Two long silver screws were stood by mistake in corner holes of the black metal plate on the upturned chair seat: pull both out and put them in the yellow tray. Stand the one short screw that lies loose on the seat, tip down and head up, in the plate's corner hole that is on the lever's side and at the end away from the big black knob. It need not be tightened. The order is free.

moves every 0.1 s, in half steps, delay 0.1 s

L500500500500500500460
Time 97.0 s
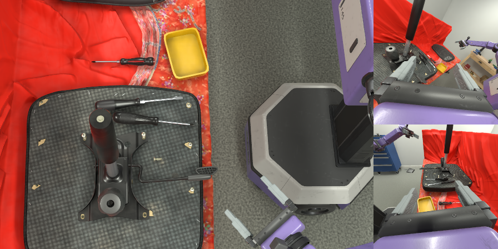C569 R504816494492526404402480502094e583765546 L544801329439517578571469563094e649827314

L495504505498498498460
L489512512497496495460
L476528527492494490466
L460544542485490484500
L442562557478484479500
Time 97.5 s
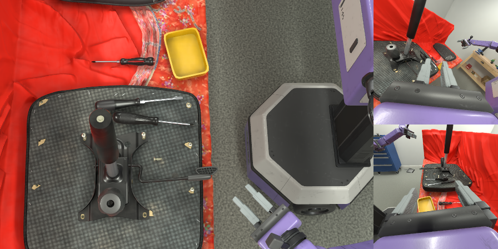C569 R504816494492526404402480502094e583765546 L541805333438523575568468566028e649826314

L431576571475480474500
L424584577473478472500
L423588581472476469500
L423588581470476469500
L423588581470476469500
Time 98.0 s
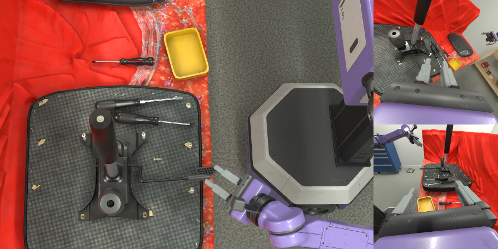C569 R504816494492526404402480502094e583765546 L525822348435549558550470581028e642816310

L423586581470476469500
L423586581470476469500
L425586582470476469500
L425586582470476469500
L425586580470476469500
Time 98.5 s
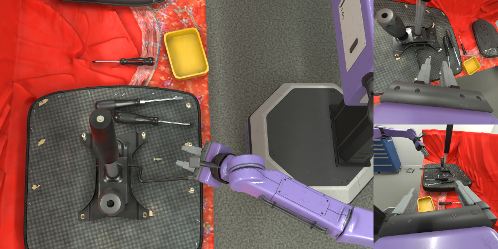C569 R504816494492526404402480502094e583765546 L509840365442574535530479593028e616793310

L425586580470476471500
L425584580471476471500
L428584578473476472500
L434578576476480476500
L442574567481484482500
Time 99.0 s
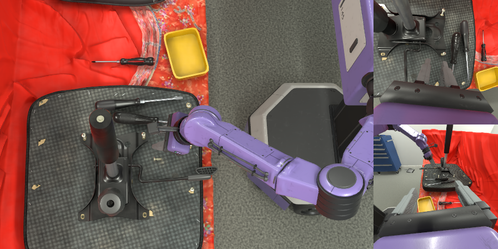C569 R504816494492526404402480502094e583765546 L494858382456589510511494599028e583780331

L456560552486490489500
L470546534
L484528519
L492514508
L497506503500500500500
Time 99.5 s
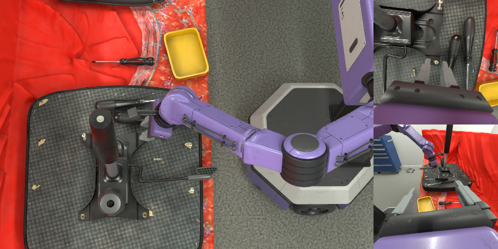C569 R504816494492526404402480502094e583765546 L488868389461592503507500600028e572783343

hold
hold
hold
L498504502
L496510501
L493520503
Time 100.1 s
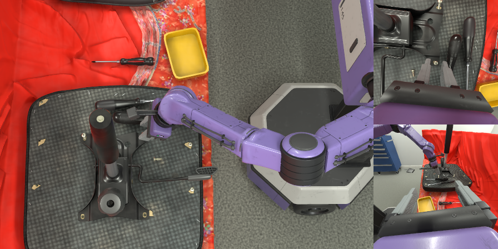C569 R504816494492526404402480502094e583765546 L487869389461592503507500600028e571783344

L491526502
L493530503
L493528503
L496522501
L498514502
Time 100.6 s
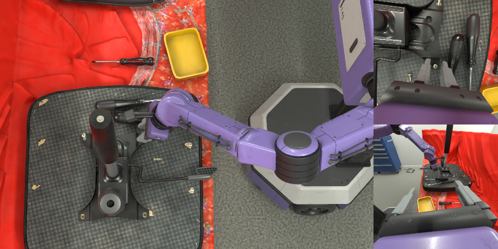C569 R504816494492526404402480502094e583765546 L486874390461592503507500600028e569787346

L500508500
L500504500
hold
L500500500500500500473
hold
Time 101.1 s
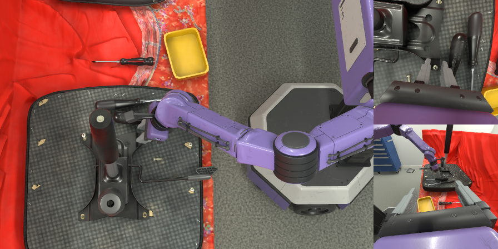C569 R504816494492526404402480502094e583765546 L486875390461592503507500600023e569787346

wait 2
L500498500
L500494500
L500488500
L502474502
L503460505
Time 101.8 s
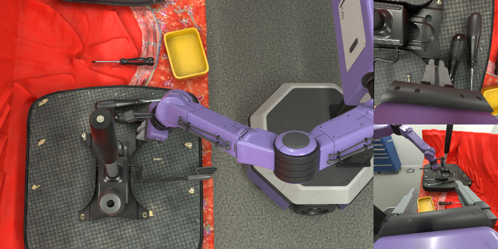C569 R504816494492526404402480502094e583765546 L486874390461592503507500600011e570786346

L504448509
L505444513
L505452513
L504462511
L503478507
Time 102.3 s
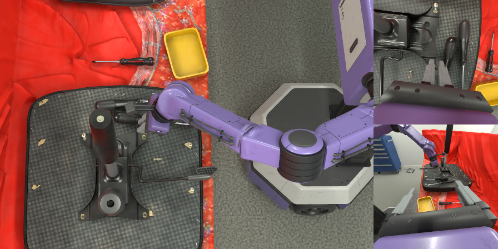C569 R504816494492526404402480502094e583765546 L487864392461592503507500600011e571781345

hold
hold
hold
L506500510
L513500523502504502500
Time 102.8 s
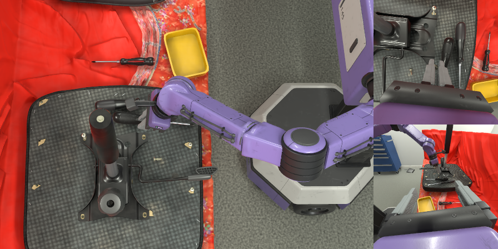C569 R504816494492526404402480502094e583765546 L487862393461592503507500600011e571780346

L524502548501508506500
L534502571502512509500
L545504594503514513500
L554506610503518513500
L560506620505520513500
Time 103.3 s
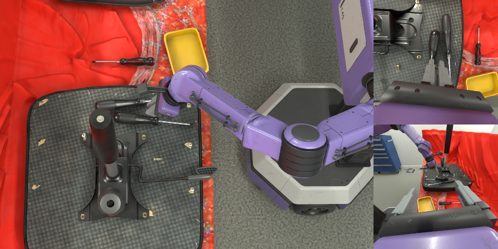C569 R504816494492526404402480502094e583765546 L494863408455589507515499599011e571778348

L561506622505520513500
L559510621505520515500
L558516619503520515500
L557530615503520515500
L554544608505520513500
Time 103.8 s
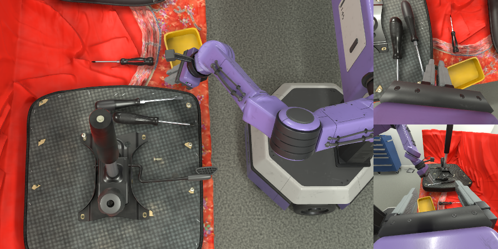C569 R504816494492526404402480502094e583765546 L506866433448584516529499596011e567778358

L552560601505520513500
L547572594505520513500
L540580580504516511500
L531582564502512509500
L522574542503508507500
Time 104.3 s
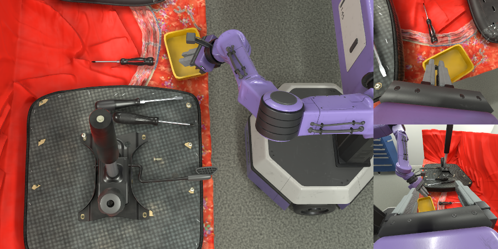C569 R504816494492526404402480502094e583765546 L516880452444579525540500591011e561788371

L513564523
L504546509
L502530502
L500514500
hold
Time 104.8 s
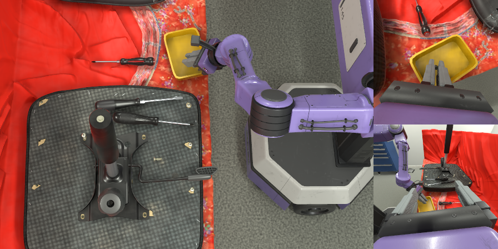C569 R504816494492526404402480502094e583765546 L517890455443578527542500591011e560796375

hold
hold
L500500498500500500516
hold
hold
L500500500
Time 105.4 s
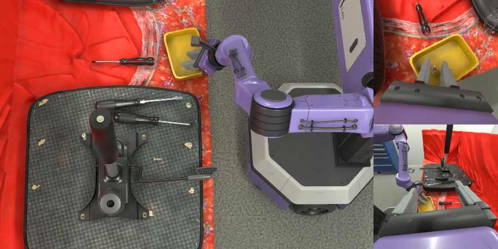C569 R504816494492526404402480502094e583765546 L517890455443578527542500591027e560796374

L500494500
L498486500
L493468494
L485450484500498500500
L470432471500494500500
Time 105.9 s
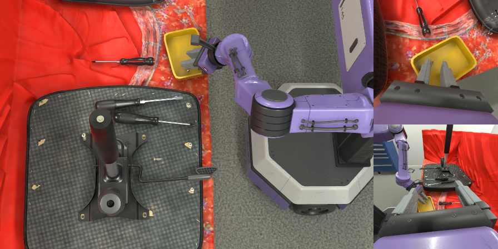C569 R504816494492526404402480502094e583765546 L516886454443578527542500591027e560793373

L455420455500490500500
L437418441500488502500
L425422430500486502500
L415436422500484502500
L408452414500484502500
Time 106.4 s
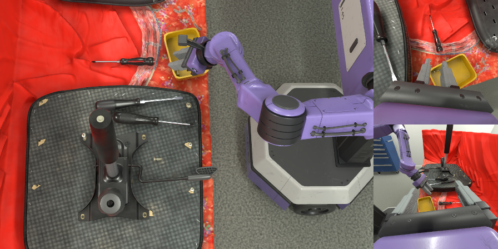C569 R504816494492526404402480502094e583765546 L504870442440577522534500594027e563783364

L405468410502484502500
L402482405502484502500
L400490404502482502500
L399494402500482502500
L399496402500482502500
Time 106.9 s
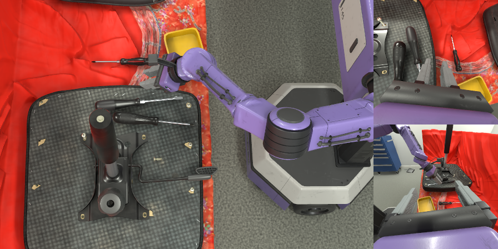C569 R504816494492526404402480502094e583765546 L483866423437576515522500597027e565784358

L399496402499484504500
L399496402501484504500
L399496402501484504500
L400496404502484502500
L404500407500486502500
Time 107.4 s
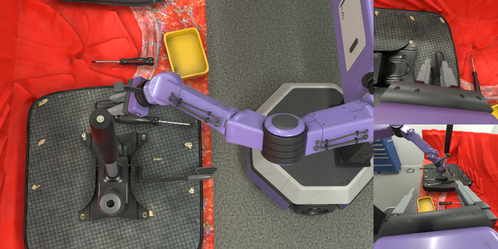C569 R504816494492526404402480502094e583765546 L461865402434575507511500599027e564791358

L413504420500488502500
L427512431500490502500
L447514452
L468514470500496502500
L485510486
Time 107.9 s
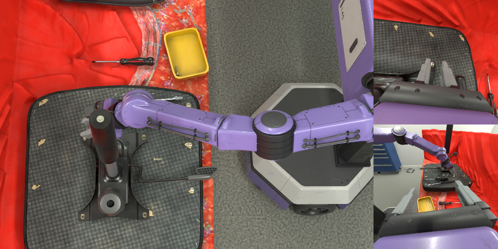C569 R504816494492526404402480502094e583765546 L447867389434575503504500600027e561802364

hold
L498502500
hold
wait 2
L498504500
L496510499
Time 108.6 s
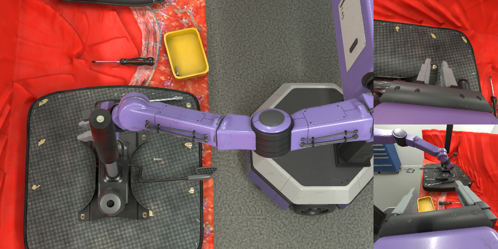C569 R504816494492526404402480502094e583765546 L446868388433574503504500600027e561803366

L494520499
L494526501
L494528501
L496528499
L498522500
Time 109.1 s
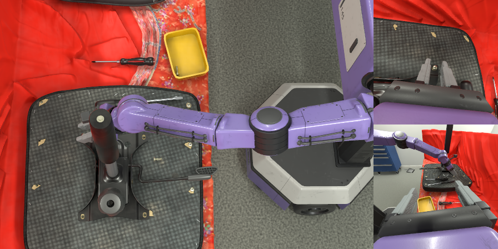C569 R504816494492526404402480502094e583765546 L445872388433574503504500600027e561808369

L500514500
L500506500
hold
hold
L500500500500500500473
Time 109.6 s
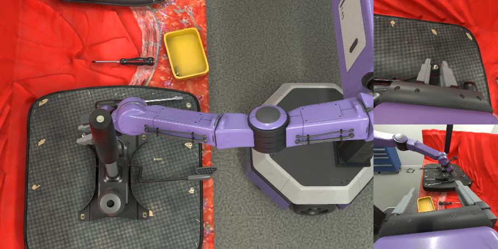C569 R504816494492526404402480502094e583765546 L445875388433574503504500600027e561810370

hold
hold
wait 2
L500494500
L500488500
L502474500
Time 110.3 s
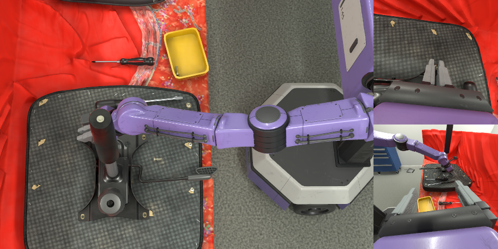C569 R504816494492526404402480502094e583765546 L445874388433574503504500600012e561809370

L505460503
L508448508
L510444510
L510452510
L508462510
